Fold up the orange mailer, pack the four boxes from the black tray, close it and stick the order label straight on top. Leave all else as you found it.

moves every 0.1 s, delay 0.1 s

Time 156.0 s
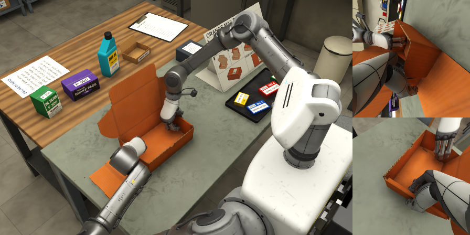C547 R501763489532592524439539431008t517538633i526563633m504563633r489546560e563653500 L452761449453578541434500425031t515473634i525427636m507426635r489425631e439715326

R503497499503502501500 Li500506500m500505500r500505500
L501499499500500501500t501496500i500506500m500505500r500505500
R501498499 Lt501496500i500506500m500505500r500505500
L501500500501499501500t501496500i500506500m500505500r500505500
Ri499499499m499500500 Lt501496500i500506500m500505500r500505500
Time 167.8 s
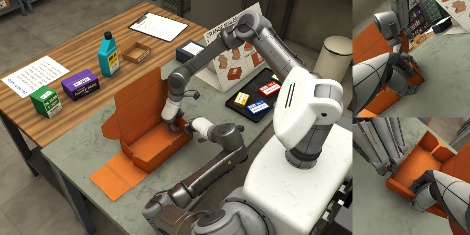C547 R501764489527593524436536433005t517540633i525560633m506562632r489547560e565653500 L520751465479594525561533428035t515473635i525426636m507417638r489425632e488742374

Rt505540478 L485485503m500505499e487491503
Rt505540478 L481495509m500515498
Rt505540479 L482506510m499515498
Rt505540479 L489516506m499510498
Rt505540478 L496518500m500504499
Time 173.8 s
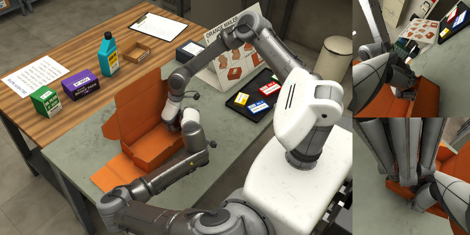C547 R501764488527593525436537433005t517539633i525559632m506561631r489547560e565653500 L510746474475586544483540410000t518454634i525444636m506443635r489444631e456721367

R503512500t505540479 Li501500500
Rt505540479 Lt501497498
Rt505540479
Rt505540479
Rt505540479
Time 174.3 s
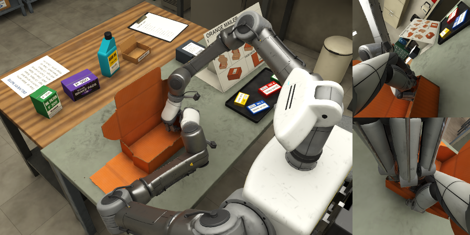C547 R501765488527593525436537433005t517539632i525559633m506561632r489547560e565654500 L510747475475586544483541410000t518456634i524445635m506443635r489444631e457722367

Rt505540479
Rt505540479 L500515501t501497499
R503510500501500498500t505540479 L501503500498500500500t499504500i502492502m500495501r500494501
R503509500501500499500t505540479 L500489497500500500500t497518501i503481502m500484501r500482501
R503508499501500499500t505540479 L492476485t495527500i503473501m500483499r500478500e484486492
R503508499501500499500t505540479 L480469469500501500500t496523500i500478500m500481500r500479499e472479477
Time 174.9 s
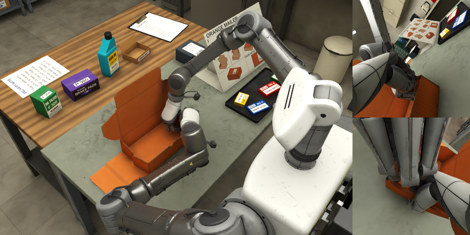C547 R501765488527593524435536433005t517539632i525559633m506561632r489547560e566653501 L509745474476586544483541410009t517462634i526438636m506436636r489437632e456722367

R503508499501500499500t505540479 L471474462500504498500t498512499i498487499e465477460
Rt505540479 L465481461500509496500i498496499m500493500
Rt505540479 L462487464500513495500
Rt505540479 L462492467500516494500t500500501
Rt505540479 L462495469501517493500t500499501
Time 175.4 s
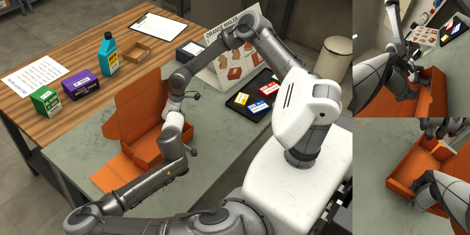C547 R501765488526594524435535433005t517539633i525559633m506561632r489547560e566653501 L494733456485587547474543413051t513484633i525415636m506417635r489416631e438709344

Rt505540479 L462495469501517492500
Rt505540479 L462496469500518492500
Rt505540479 L462497471500518492500t500499500i500501500
Rt505540479 L463503479501515490500
Rt505540479 L466511486500512489500e495456507
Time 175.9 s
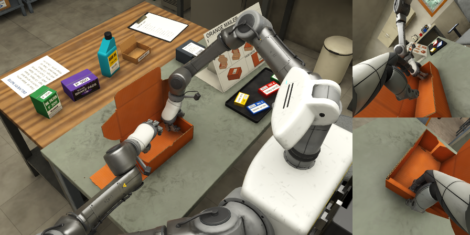C547 R501765488526593524435535433005t517539633i525559633m506561632r489547560e566653501 L476731439513586549453549426050t513483634i525415636m506416635r489416631e428682316

Rt505540479 L469520491499512490500
Rt505540479 L473527493499511491500
Rt505540479 L485535498499507494500
Rt505540479 L498540503499503498500
Rt505540479 L507528513
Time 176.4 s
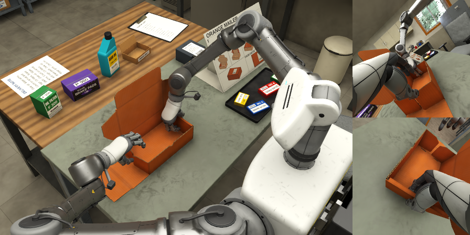C547 R501765488526593524435535433005t517539633i525559633m506561632r489547560e567653501 L462743434536582545448558437050t513482634i525416636m506416635r489416631e427673323

Rt505540479 L510510522
Rt505540479 L515500525
Rt505540479 L520499522
Rt505540479 L522500517
Rt505540479 L523500511
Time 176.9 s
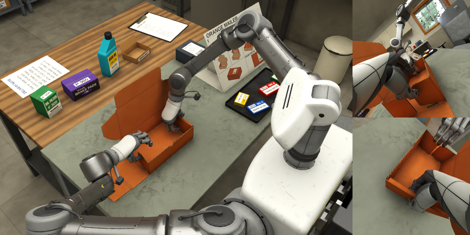C547 R501765488526594524435535433005t517539633i525559633m506561632r489547560e567653501 L469750444537582544448557437050t513482634i525416636m506416635r489416631e428681333

Rt505540479 L523500506
Rt505540479 L521500502
Rt505540479 L518500499t500499500
Rt505540479 L516500497
Rt505540479 L512500496
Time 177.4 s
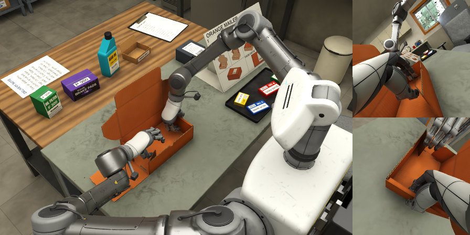C547 R501765488526594524435535433005t517539633i525559633m506561632r489547560e567653501 L480750448536582544448557437050t513483634i525416636m506416635r489416631e429686335

Rt505540479 L509499496
Rt505540479 L506500497
Rt505540479 L500500499
Rt505540479 L481500500
Rt505540479 L461500498t500499499
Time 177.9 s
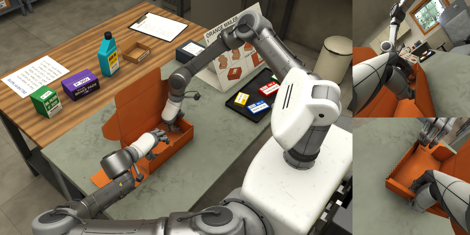C547 R501765488526593524435535433005t517539633i525559633m506561632r489547560e566653501 L483750446536582544448557437050t513482634i525416636m506416635r489416631e430688334

Rt505540479 L454499487e496476496
Rt505540479 L456498476499499500500e496479485
Rt505540479 L463494477499493500500t500501500e497488474
Rt505540479 L469489484499486501500t500501501e498494468
Rt505540479 L472485489499482501500e500500465
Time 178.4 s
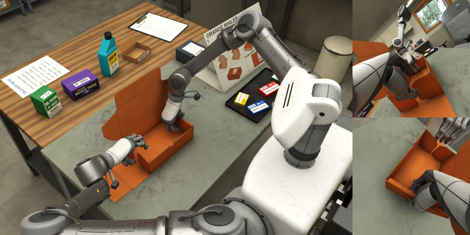C547 R501765488526593524435535433005t517539633i525559633m506561632r489547560e566653501 L461749438535582545451557434049t513481633i525416636m506416635r489416631e428678326

Rt505540479 L472484490498482501500e503507462
R504507500500500500500t505540479 L469488484498483501500e505511462
R504505501498500502500t505540479 L465492478499484501500e507509460
R504504501498500502500t505540479 L464499472500489501500e506501468
R505503501498501502500t505541479 L465508468500495501500e504491478
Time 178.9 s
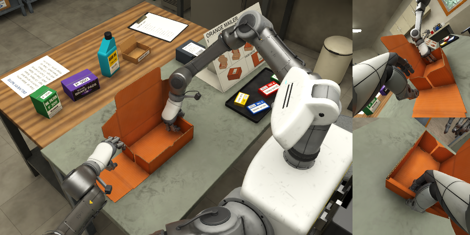C547 R501764488525594522435533432005t517539633i525559633m506561632r489548560e568654502 L443742430518584551474554420049t513482634i525416636m506416635r489416631e430680305

R504502501497501503500t505541479 L467517467500498500500e502491487
R504502501497500503500t505540478 L470524469e501497494
R503502501498500502500t505540478 L481535479e501512502
Rt505540478i497484493 L493544491e501526510
Rt505540478 L499533498e501520509
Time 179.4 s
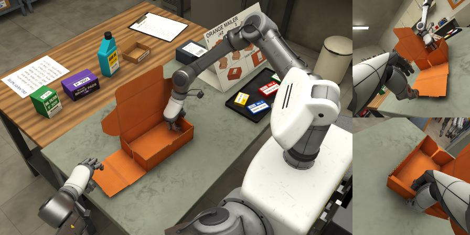C547 R501764489521596518434528430004t517539633i525560633m506560632r489548561e573656503 L426753414515584553478555419049t513482634i525416636m506416635r489416631e431679297

Rt505540478
Rt505540478 L502500500
Rt505540478 L502499500
Rt505540479
Rt505540479
Rt505540478
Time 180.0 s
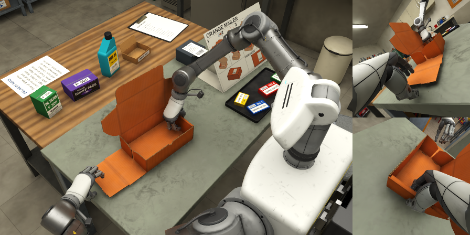C547 R501764489521596518434528430004t517539633i525560633m506560632r489548561e573656503 L426762413515584552478554419049t513482634i525416636m506416635r489416631e432685299

Rt505540478 L502499500
Rt505540479
Rt505540479
Rt505540479
Rt505540479
R502502500499501502500t505540479 L501499502
R502502501498501503500t505540479 L500499505500501500500
R503501501497500504500t505540479 L499499507500502500500
R503501501497500504500t505540479 L499499508500503500500
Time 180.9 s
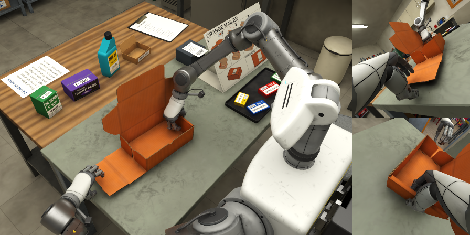C547 R502764489519597516433525430004t517539633i525560633m506560632r489548561e574657504 L426762415515584552477554419049t513482634i525416636m506416635r489416631e431684300

R503501501497501504500t505540478 L499499507500503500500
Rt505540478 L498499507500502501500
Rt505540478 L499499506500501500500
Rt505540478 L500499502500501500500
Rt505540479 L503499503
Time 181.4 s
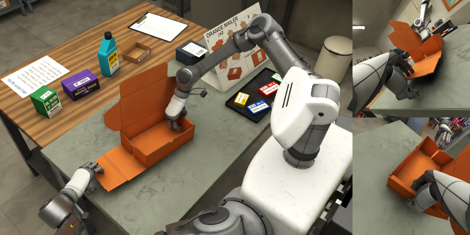C547 R502764489515598513432520429004t517539633i525560633m506560632r489548561e579660505 L425762418518584551474554420049t513482634i525416636m506416635r489416631e430684305

Rt505540479m499488494 L510499508
Rt505540478 L515499513
Rt505540478 L516499514
Rt505540478 L515497512
Rt505540478 L510492508499500501500
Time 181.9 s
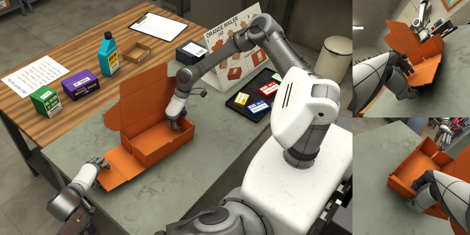C547 R502764489516598513432520429004t517539633i525560633m506560632r489548561e579660505 L430761424518584551473554420049t513482634i525416636m506416635r489416631e430686308

R500502499501500500500t505540478 L508485507496500501500
R499504498503500498500t505540478 L510480510493500502500
R499506497504500496500t505540478 L514480514490500504500t500497500
R499507497505500495500t505540478 L516483516488500504500
R499508497505501495500t505541478 L517483517490500503500
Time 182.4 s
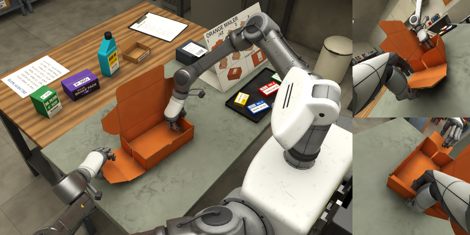C547 R502764489520596517434527430004t517539633i525559633m505559632r489548561e575658504 L436754429514590541471543414051t513484634i525416636m506416635r489416631e428678312

R499510497505500496500t505541478 L516480516497500501500t501497499
R499510498504500497500t505541478m500488494 L517477515501500500500t501497499
Rt506541478 L517474515
Rt506542478m500489494 L519472519t500498500
Rt506542478i497486494 L524473524499500500500
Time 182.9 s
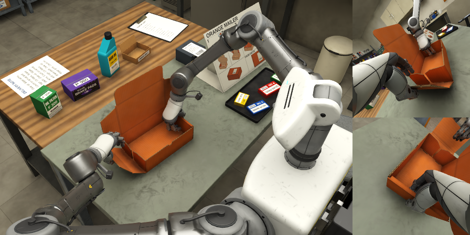C547 R501765488525594522434533432004t517538633i525558633m506559631r489547560e569654502 L445742437513592537470539413049t513482633i525416636m506416635r489416631e427668319

Rt506542478 L529477527498500501500
Rt506542478 L531484530497500502500
Rt506542478 L532493531495500502500
Rt506542478 L531502531493499502500t500499501
Rt506542478 L528509529492500503500
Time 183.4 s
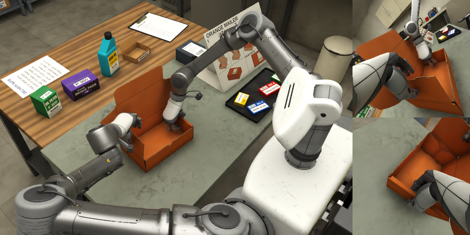C547 R501765488525594522434533432004t517538633i523558633m506559631r489547560e569654502 L461734453510595530470532410049t513482634i525416636m506416635r489416631e428663334

Rt506542478 L523513523492500503500
Rt506542478 L516515516492500503500t501494500
Rt506542478 L509517509492500503500t501494499
Rt506542478 L503517504492500503500t501494499
Rt506542478 L499516501493499502500
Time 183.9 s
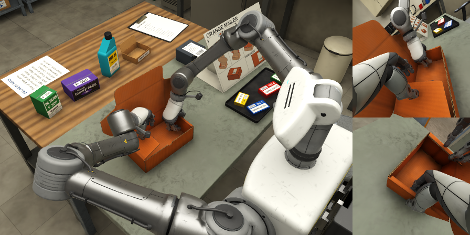C547 R501765488524594522434533432004t517538633i523558633m506559631r489547560e569654502 L470742462505599514468515406049t513482634i525416636m506416635r489416631e433656356

Rt506542478 L494505496498499501500
Rt506542478 L488485488507500498500
Rt506541478 L480474479514500495500t500501500
Rt506541478m500489495 L472477471517500494500
Rt506542478 L467486466516501494500t500502500
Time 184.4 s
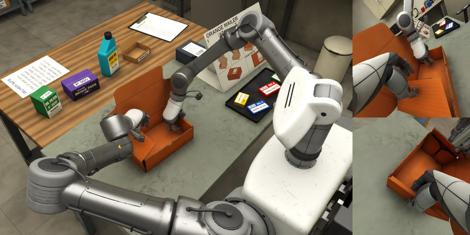C547 R501765488525594522434533432004t517538633i523558633m506559631r489547560e568654502 L464737456507597523470524408046t514479634i525416636m506416635r489416631e431657348

Rt506542478 L464494464513501495500t500502500
Rt506542478 L463499464510502496500t500502500
Rt506542478 L463503464507504497500t500502500
Rt506542478 L463505463505505498500
Rt506542478 L464504463504505498500
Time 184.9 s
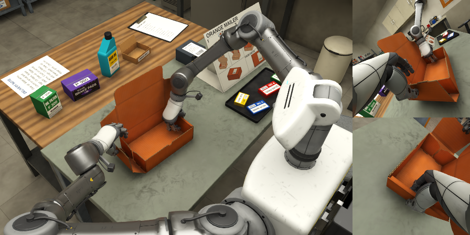C547 R501765488524594522434533432004t517538633i523558633m506559631r489547560e569654502 L445735438515590541468544416049t513482634i525416636m506416635r489416631e427665319

Rt506542478 L466503461504507498500
Rt506542478 L468501459503509498500
Rt506542478 L475499466502508498500
Rt506542478 L488499482500505499500
R501509499t506542478
